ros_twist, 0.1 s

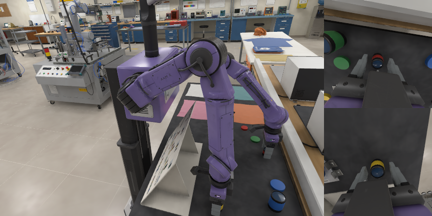R 382 -319 831, 0 0 -100, -1 -100 0, 65. L 590 22 828, 0 0 -100, -1 -100 0, 60. Base. Camera 369 -780 1502, -31 81 -50, 95 31 -7

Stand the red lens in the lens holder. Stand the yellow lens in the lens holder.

right_twist: {linear: {x: 0.000, y: 0.000, z: 0.000}, angular: {x: 0.00, y: 0.00, z: 0.00}}
right_gripper: {position: 0.059}
left_twist: {linear: {x: 0.000, y: 0.000, z: 0.000}, angular: {x: 0.00, y: 0.00, z: 0.00}}
left_gripper: {position: 0.054}
cmd_vel: {linear: {x: 0.000, y: 0.000}, angular: {z: 0.00}}
